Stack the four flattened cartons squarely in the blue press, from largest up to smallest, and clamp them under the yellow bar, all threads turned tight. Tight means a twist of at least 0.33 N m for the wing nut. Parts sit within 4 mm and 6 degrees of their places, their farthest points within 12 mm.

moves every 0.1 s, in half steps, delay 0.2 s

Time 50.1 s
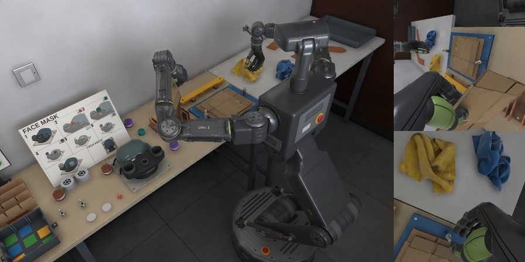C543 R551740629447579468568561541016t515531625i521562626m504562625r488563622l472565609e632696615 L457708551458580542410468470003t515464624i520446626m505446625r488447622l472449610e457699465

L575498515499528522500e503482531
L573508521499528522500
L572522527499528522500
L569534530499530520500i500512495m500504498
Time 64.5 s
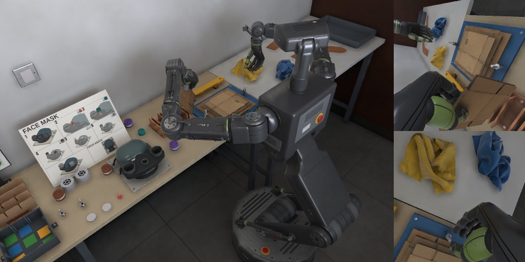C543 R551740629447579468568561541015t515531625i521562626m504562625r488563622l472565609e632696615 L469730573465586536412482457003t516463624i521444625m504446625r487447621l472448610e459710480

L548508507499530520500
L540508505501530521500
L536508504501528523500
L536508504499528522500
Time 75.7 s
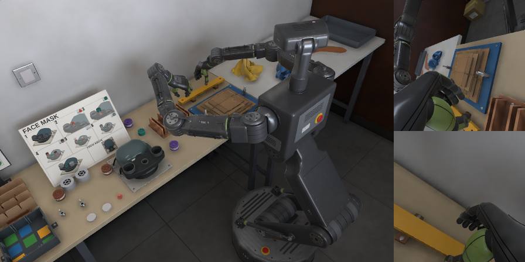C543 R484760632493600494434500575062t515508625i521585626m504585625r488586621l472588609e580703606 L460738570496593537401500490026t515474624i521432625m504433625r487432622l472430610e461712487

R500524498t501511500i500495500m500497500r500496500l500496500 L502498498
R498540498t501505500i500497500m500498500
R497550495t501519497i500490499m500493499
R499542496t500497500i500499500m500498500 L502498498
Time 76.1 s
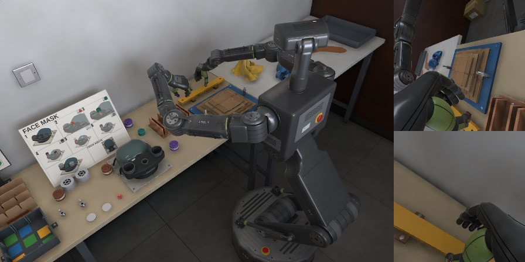C543 R484764632493600494434500575054t515514625i521582626m504583626r488583621l472584610e580703605 L460738570496593537401500490026t515474624i521432625m504433625r487432622l472430610e461712487

R500530498t499502500i500496500m500495500r500495500l500496500
R502518498t499500501i500496500m500495500
R502510498t500503500r500495500l500496500
Rt500499500i500495500m500495500r500495500l500496500
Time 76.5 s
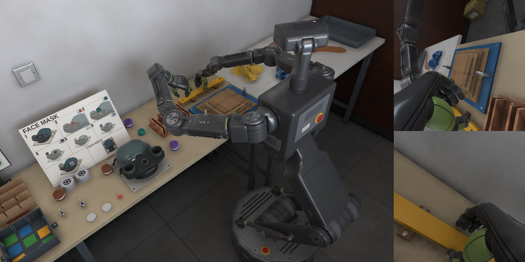C543 R483773631494600494434500575044t515518624i521577625m504578625r488580622l472581610e578709604 L460738570496593537401500490026t515474624i521432625m504433625r487432622l472430610e461712487

R502502498i500495500m500495500r500495500l500496500
Ri500501500m500495500r500495500l500496500
Ri500502500m500495500r500495500l500496500
Rt501508499i500496499m500499499r500493500l500492500
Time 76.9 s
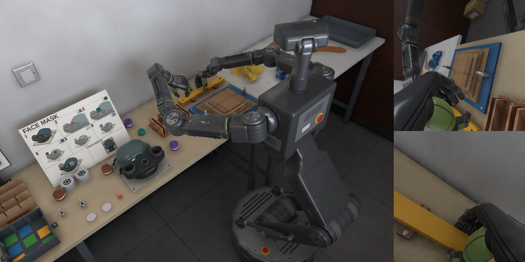C543 R483774631493600494434500575038t515518624i521571625m504572625r488574622l472576609e578710604 L460738570496593537401500490026t515474624i521432625m504433625r487432622l472430610e461712487

Rt502525494i500486497m500495498
Rt504540486i499478494m500491497r500495499
Rt504543482i499478493m500489496r500493498
Rt504543483i499476493m500487496r501492498l500499500
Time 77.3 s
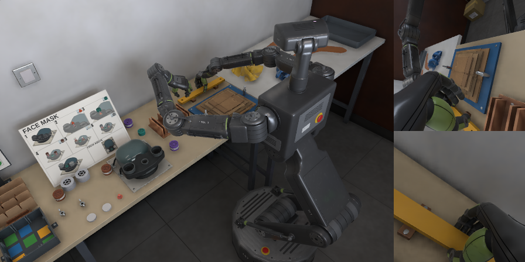C543 R483774631493600494434500575035t515520624i521570625m504570625r488570622l472569610e578710604 L460738570496593537401500490026t515474624i521432625m504433625r487432622l472430610e461712487

Ri500475492m501487496
R504490499
R505482497t502543482l501499500
R505466495
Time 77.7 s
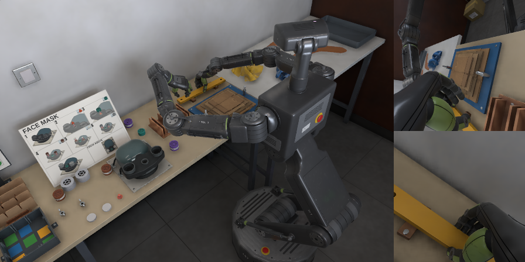C543 R483774631493600494434500575033t517521624i521570625m504570625r488569622l472567610e578710604 L460738570496593537401500490026t515474624i521432625m504433625r487432622l472430610e461712487

R508454492
R518442484e515462514
R529438474
R542438460
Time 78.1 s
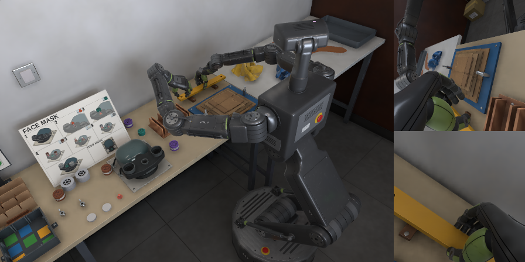C543 R484767630493600494434500575033t517521624i522570625m504570625r488569622l473567610e579707605 L460738570496593537401500490026t515474624i521432625m504433625r487432622l472430610e461712487

R551444448
R559458439
R563472432
R566486425e546482514
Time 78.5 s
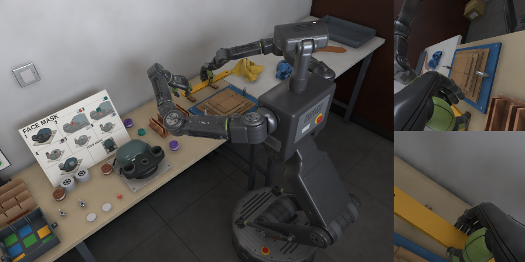C543 R493755620493600495434499575033t517521624i522570625m504570625r488569622l473567609e589698610 L460738570496593537401500490026t515474624i521432625m504433625r487432622l472430610e461712487

R567494423e541486511
R564500426e531490507
R559506431498498498500t501543482i498476492
R545504445
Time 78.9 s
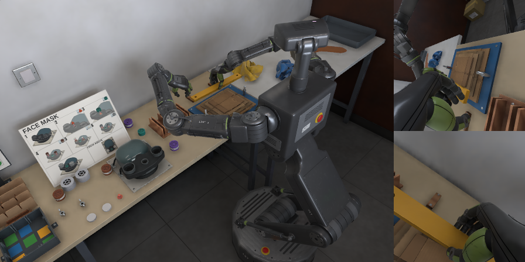C543 R507753604493600495434499575033t517521624i522570625m504570625r488569622l473567609e599693613 L460738570496593537401500490026t515474624i521432625m504433625r487432622l472430610e461712487

R536506459498496498500
R525506473
R514504483500498500500
hold
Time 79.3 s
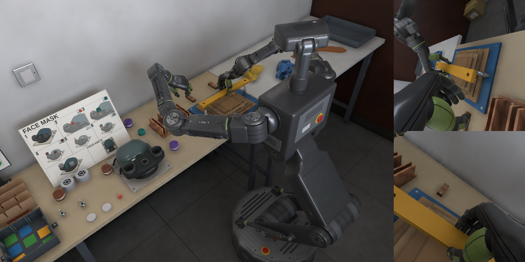C543 R517754594494600494432500574033t516521624i521570625m504570625r488569622l473567609e604693614 L460738570496593537401500490026t515474624i521432625m504433625r487432622l472430610e461712487

Rt500542482
hold
hold
hold
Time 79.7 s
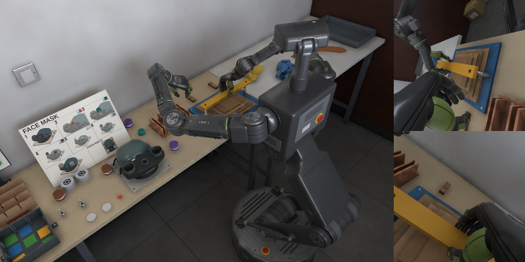C543 R518755592494600494432500573033t516521624i521570625m504570625r488569622l473567609e605694614 L460738570496593537401500490026t515474624i521432625m504433625r487432622l472430610e461712487

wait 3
R500500498500498500500
R500504500
R500508500500498500500
R500512500
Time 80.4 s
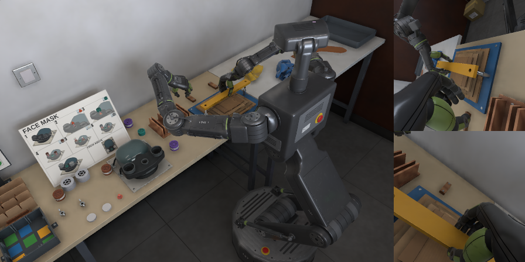C543 R517755592494600494431500573033t515521624i521570625m504570625r488569622l473567609e605694614 L460738570496593537401500490026t515474624i521432625m504433625r487432622l472430610e461712487

R500512500
R502512500
R502510498
R502510498e496500499
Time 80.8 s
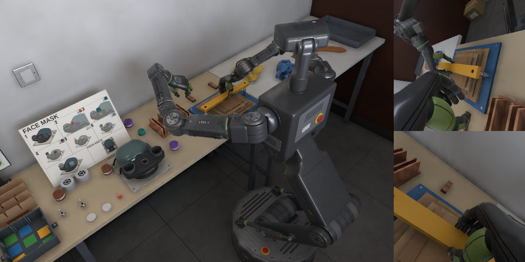C543 R517758593494600494431500572033t515521624i521570625m504570625r488569622l473567609e604696614 L460738570496593537401500490026t515474624i521432625m504433625r487432622l472430610e461712487

R502508498500498500500
R502506498
hold
hold
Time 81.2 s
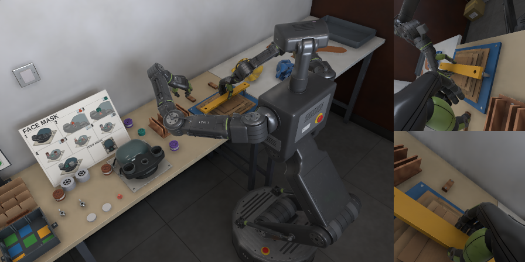C543 R517761593494600494430500572033t515521624i521570625m504570625r488569622l473567609e604696614 L460738570496593537401500490026t515474624i521432625m504433625r487432622l472430610e461712487

Rt500542483r500491497
hold
hold
R502502500
R502510500
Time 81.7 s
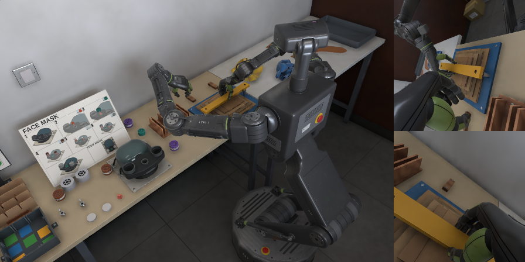C543 R517761592494600494430500572033t515521624i521570625m504570625r487569622l473567609e604697614 L460738570496593537401500490026t515474624i521432625m504433625r487432622l472430610e461712487

R502516500
R502518498
R502514498
R502508498t499533489i500482495m500491497r501494498
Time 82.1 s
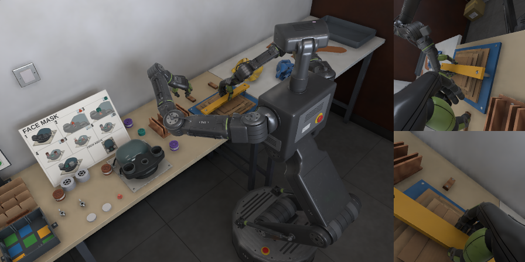C543 R517763593494600494430500572033t515521624i520570625m504570625r487569622l473567609e604698614 L460738570496593537401500490026t515474624i521432625m504433625r487432622l472430610e461712487

Rt499512498i500494499m500497499r500498499
R500498500t500499500i500501500m500501500r500501500l500501500
Rt500497500i500503500m500503500r500503500l500504500
Rt500496499i500505500m500505500r500505500l500506500
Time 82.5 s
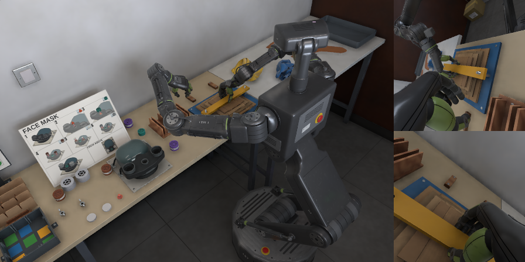C543 R517766593494600494430500572034t515521624i521570625m504570625r487569622l473567609e604700614 L460738570496593537401500490026t515474624i521432625m504433625r487432622l472430610e461712487

R502498498t500489499i500513500m500513500r500512500l500515500
R502498498t500492500i500509500m500509500l500512500
Rt500496501l500509499
Rt500501501l500504499
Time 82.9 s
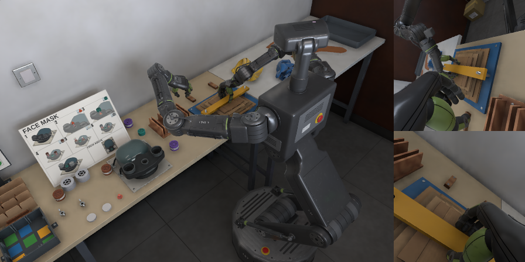C543 R517766593494600494430500572043t515516624i521575625m504575625r487574622l473572610e603700614 L460738570496593537401500490026t515474624i521432625m504433625r487432622l472430610e461712487

Rt500502500
R502496498l500501500
R502494498
R502492500
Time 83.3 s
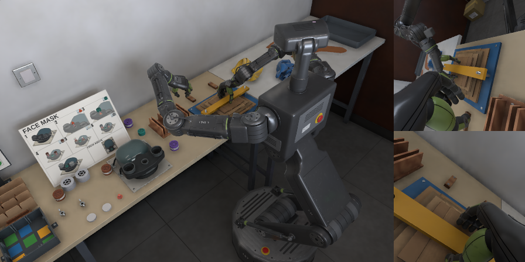C543 R517766593494600494430500572056t515511625i521582625m504582625r487583622l473584609e603700614 L460738570496593537401500490026t515474624i521432625m504433625r487432622l472430610e461712487

R502488500
R502482498
R503468497
R505452495
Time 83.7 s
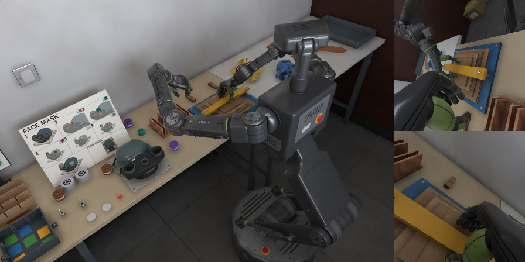C543 R517765593494600494430500572055t515512624i521582625m504582625r487583622l473584609e604699614 L460738570496593537401500490026t515474624i521432625m504433625r487432622l472430610e461712487

R506440493e505462497
R508436492
R508446492
R508462494
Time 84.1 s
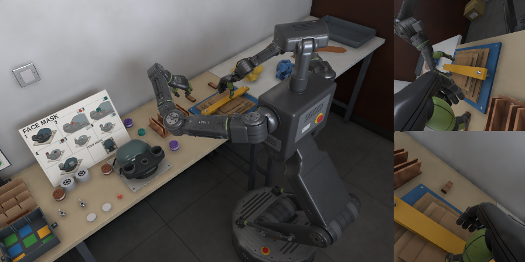C543 R518755592494600494430500572055t515512624i521582625m504582625r487583622l473584609e605694614 L460738570496593537401500490026t515474624i521432625m504433625r487432622l472430610e461712487

R505482495
hold
R500498498
hold
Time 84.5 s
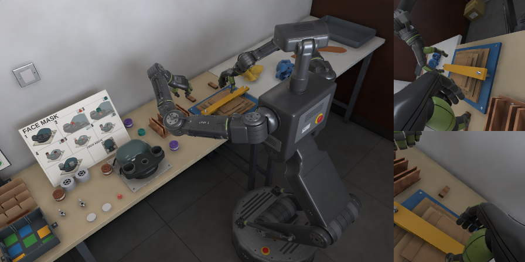C543 R519747591494600494430500572055t515512624i521582625m504582625r487583622l473584609e606689614 L460738570496593537401500490026t515474624i521432625m504433625r487432622l472430610e461712487

R502498500
R510502509500502500500
R520508521500504500500
R535518535500508502500
R547526547500510502500
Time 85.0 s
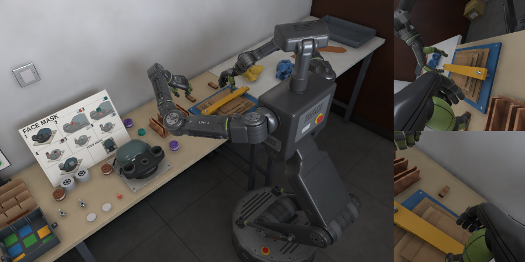C543 R519748591494600494431500572055t515512624i521582625m504582625r487583622l473584609e607690614 L460738570496593537401500490026t515474624i521432625m504433625r487432622l472430610e461712487

R553530555500510500500e556514505
R552532553502510500500
R542538540502508500500
R532544530500506500500
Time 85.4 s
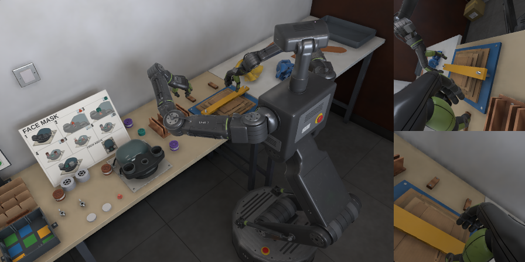C543 R528753601493600494436500577055t515512624i521582625m504582625r487583622l473584609e618693615 L460738570496593537401500490026t515474624i521432625m504433625r487432622l472430610e461712487

R520542519
R512538509
R506532501
R502524498
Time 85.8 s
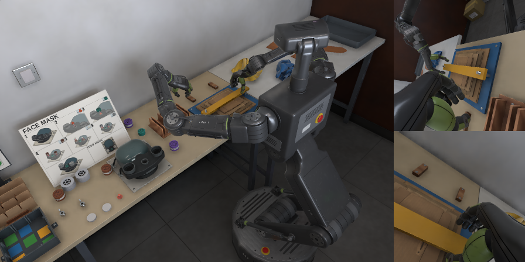C543 R535761608493600495439500579055t515512624i521582625m504582625r487583622l473584609e626698616 L460738570496593537401500490026t515474624i521432625m504433625r487432622l472430610e461712487

R500516498
R500510498
R498504498
R497500495
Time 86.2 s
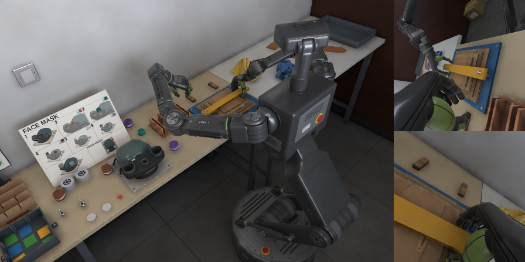C543 R536768609493600495439500579055t515512624i521582625m504582625r487583622l473584609e626702616 L460738570496593537401500490026t515474624i521432625m504433625r487432622l472430610e461712487

R495498493
R496496491
R496496491
R497498493
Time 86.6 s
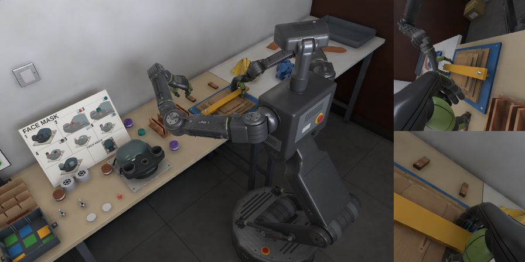C543 R535769608493600495439500579055t515512624i521582625m504582625r487583622l473584609e625702616 L460738570496593537401500490026t515474624i521432625m504433625r487432622l472430610e461712487

hold
R502498498
R504492501e502492500
R505484503e502484498
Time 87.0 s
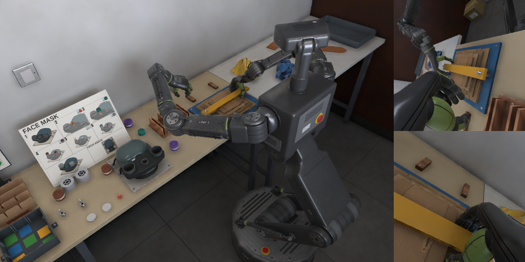C543 R534769607493600495439500579055t515512624i521582625m504582625r487583622l473584609e624702616 L460738570496593537401500490026t515474624i521432625m504433625r487432622l472430610e461712487

R503470503
R502460498
R497458495
R492466490
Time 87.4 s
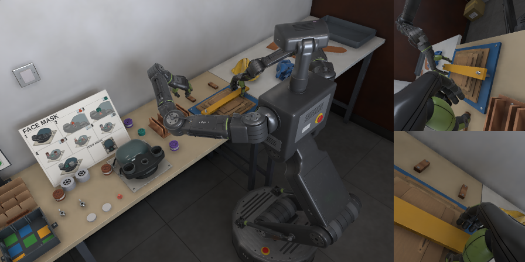C543 R535765608493600495439500579055t515512624i521582625m504582625r487583622l473584609e624700616 L460738570496593537401500490026t515474624i521432625m504433625r487432622l472430610e461712487

R482460480500496500500
R471450467500494500500
R461450454500490498500
R454454449500486500500e444470493
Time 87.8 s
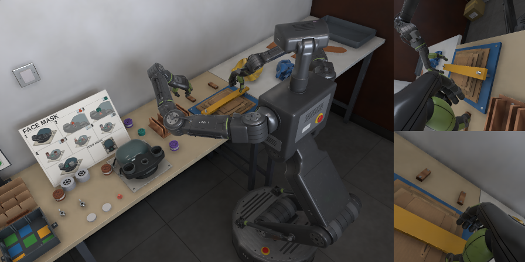C543 R533757606493600495438499579055t515512624i521582625m504582625r487583622l473584609e623696616 L460738570496593537401500490026t515474624i521432625m504433625r487432622l472430610e461712487

R463468457500488500500
R476480470500492500500
R489488485
hold
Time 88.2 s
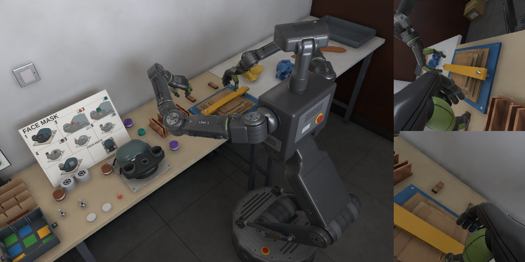C543 R523748595494600495432500573055t515512624i521582625m504582625r487583622l473584609e613690615 L460738570496593537401500490026t515474624i521432625m504433625r487432622l472430610e461712487

hold
hold
hold
Lt500504501i499495502m500503498r500501500
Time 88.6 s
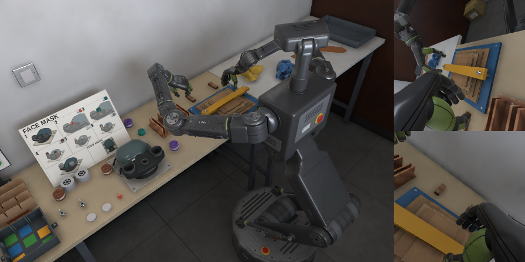C543 R522747594494600494431500572055t515512624i521582625m504582625r487583622l473584609e611690614 L460738570496593537401500490026t515474624i521432625m504433625r487432622l472430610e461712487

Lt500515502i498482503m501516486r501512493l502506498
Lt500528501i496471500m501521470r502525476l506523488
Lt500532498i495470496m502517460r502526455l507531468
Lt500523497m501507467r502514458l505523459
Lm501502484r500502476l501507468
Lm500501494r500500492l499498485
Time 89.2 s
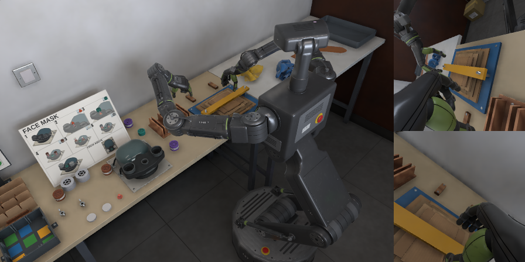C543 R522747594494600494431500572055t515512624i521582625m504582625r487583622l473584609e611690614 L460738570496593537401500490057t515501626i517403626m505455593r490458594l478455595e461712487

Li500499500m500500497l500499495
Lr500500498
Lr500499496l500500497
Lr500500498l500500498
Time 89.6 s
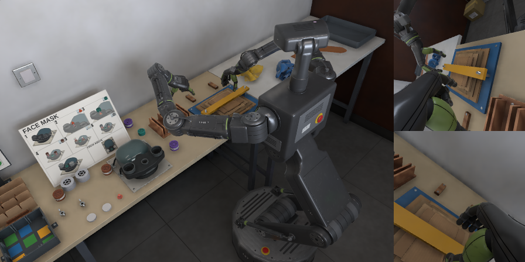C543 R522747594494600494431500572055t515512624i521582625m504582625r487583622l473584609e611690614 L460738570496593537401500490071t515512623i515395623m506457576r490461570l478461563e461712487

Lr500500499
Lr500499499
Rt500497501i499504501m500494498r500498499 Lr500499499l500500499
Rt500489501i498512501m501478488r501483494l501491500
Rt500482500i496518499m501467470r502465477l504472493
Rt500481498i495517497m502471458r502462455l507456470
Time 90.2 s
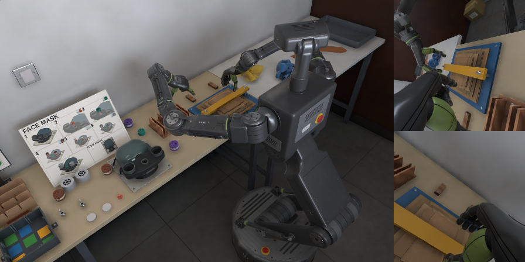C543 R522747594494600494431500572057t515510625i520585626m504578624r487581621l473584609e611690614 L460738570496593537401500490072t515512623i515394624m506456575r490460566l478461560e461712487

Rm501485468r500478454l504468457
Ri498505499r501494475l502486464
Rm501498493r501500493
Rm500500495r501500498l501500496
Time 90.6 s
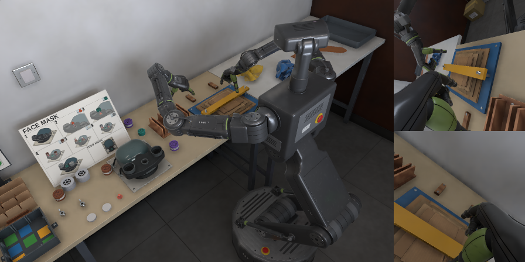C543 R522747594494600494431500572069t515490624i515604624m506544583r489540577l479540580e611690614 L460738570496593537401500490072t515512623i515394624m506456575r490460566l478461559e461712487

Rl501500498
Rr500500498l501500498
Rr500500498
Rr500500498l500500498
hold
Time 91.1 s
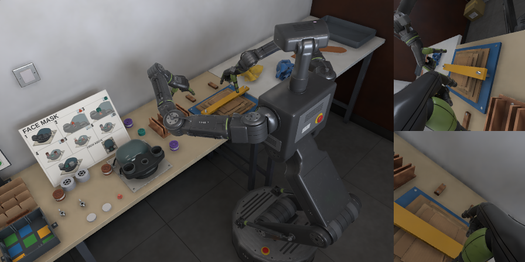C543 R522747594494600494431500572071t515488623i515606624m506544575r490540567l479538562e611690614 L460738570496593537401500490072t515512623i515394624m506456575r490460566l478461559e461712487

hold
Rl500501499
hold
R500498498500498500500t500503501i500494502 Lt501497501i500506502
R496496499500496500500t500511501i500483502 L502498498500496500500t501489501i500518502
R488494499502492502500t500511501i500485501 L500496498500492498500t500489501
R474490498507486506500t500512500i500490499 L499496496500486498500t500488500i500511500
R462486497511480507500t500511500i500491500 L499496496500480498500t500489500i500509500
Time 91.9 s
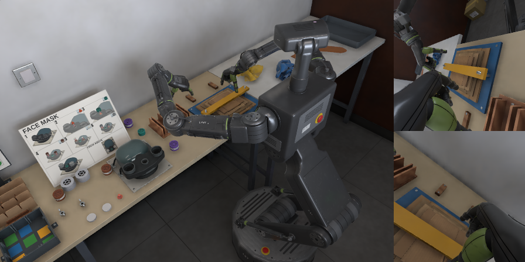C543 R521747595494600494429500571057t515496625i515593626m506544575r490540566l479539560e611690614 L460738570496593537401500488058t515505625i515408626m506456575r490460566l478461559e461712487

R451484497513472507500t500512500i500490500 L497496495501474496500t500488500i500509500
R443482499514468509500t500511500i500495500 L495494493501468494500t500489500i500503500
R438480500514466511500t500504500i500496500 L497494493501466494500t500496500i500503500
R437478498514466511500t500503500e471496493 L497494495501466496500t500497500
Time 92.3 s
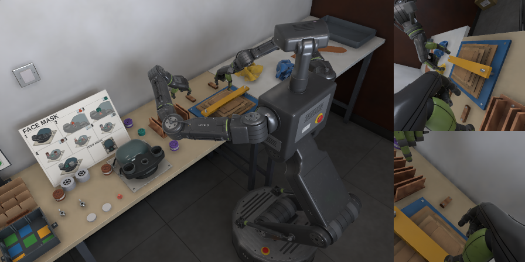C543 R512745594490599501418491557037t515510625i515581626m506544575r490540566l479539560e607690614 L459737570492593536404503471037t515490624i515420626m506456575r490460566l478461559e460713483

R439480498514466509500t500499500i500499500e471496493 L497494495501466496500t500501500
R439480498516466510500t501505499i501494499m500500499r500500499l500500499e473500494 L497496495501466496500t500495500i500506499m500500498r500500499l501500499
R440480501514468511500t500501500i500498500r500501500l500499500e469498491 L497496495501468496500t500499500i500502500m500500499r500499500l501500500
R440480501514468511500t500501500i500501500m501500500l501500500 L497494495501468494500t500498500i500499500r500500501
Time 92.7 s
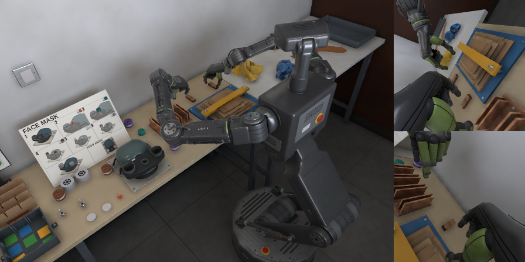C543 R499741595482598507409481536032t515513625i515579626m506544575r490540566l479539560e601689613 L458736569487593534413506450033t515487624i515421626m506456575r490460566l478461559e459714475

R445480500514468511500m500500501l500500501 L495494495501466494500m500500501r500500501l500500501
R455484500512472509500 L497494495501466496500
R467488501509482506500 L497494495500470498500
R480490499505488505500r500499500 L499494496500474498500
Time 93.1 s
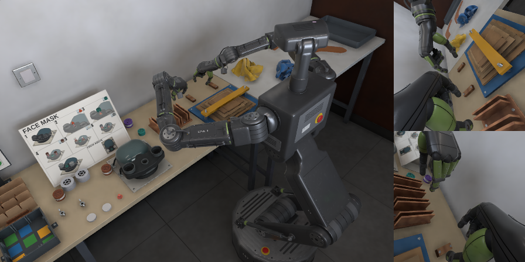C543 R484737595472595512405471507031t515515624i515578625m506544574r490541566l479539560e594689611 L456736567482594530431510428031t515485625i515422626m506456574r490460566l479461560e458715469

R492494500 L500496498500480498500
L502496498500488498500
L502498498500494498500
hold
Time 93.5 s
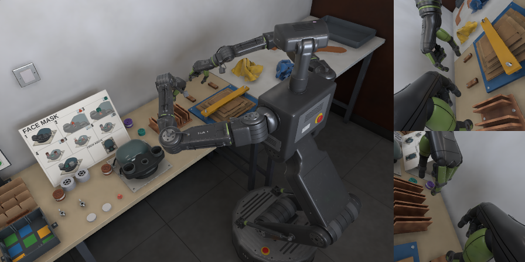C543 R479735595469594513405468499031t515515624i515578625m506544575r490540566l478539560e591689609 L455735567479594527444511418031t515485625i515422626m506456574r490460567l479461560e458714465

hold
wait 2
R504498501500498500500
hold
R504498499
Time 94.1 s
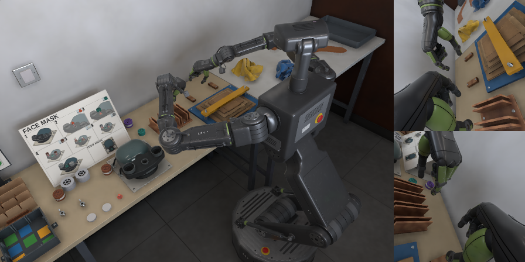C543 R479735595468594513405468499031t515515624i515578625m506544575r490540566l478539560e591689609 L455735566479594527447512416031t515484625i515422626m506456574r490460567l479461560e458714464

hold
hold
hold
B500501501
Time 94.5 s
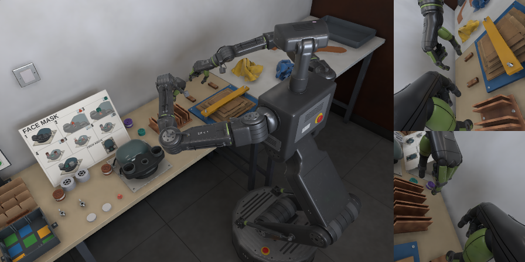C543 R479735595468594513405468498031t515515624i515578625m506544575r490540566l478539560e592689610 L455736566479594527447512416031t515484625i515422626m506456574r490460567l479461560e458714464

B502506504
B504513510
L497498497 B506521516
B508528522
B510535528
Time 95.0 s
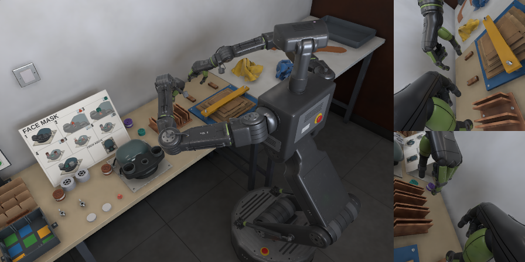C543 R477735593468594512405468497031t515515624i515578625m506544575r490540566l478539560e587689609 L453735564478594526448512416031t515484625i515422626m506456574r490460567l479461560e456714462

B512542533
B513547537
B514552540
B515556544
